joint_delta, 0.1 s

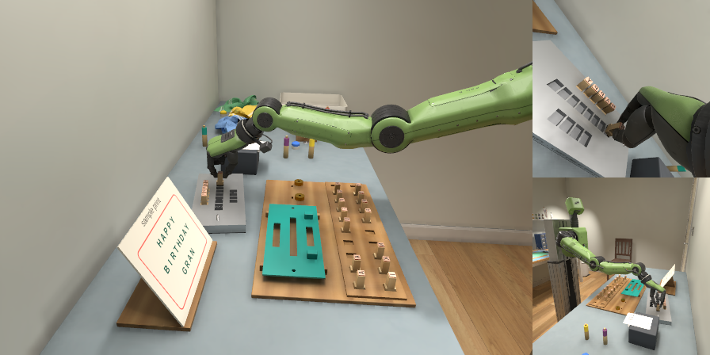R joints 61 13 36 -53 -18, 777 -344 57, 11 -32 -94, 99 7 9, 1, tips 17 35 124, 17 58 126, 7 45 63, -10 43 55. Torso joints 616. Base. Camera 661 582 482, -1 -91 -42, -100 0 3

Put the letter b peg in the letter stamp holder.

R502501493500505499t501514496i502486494m500500500r500500500 B500500500
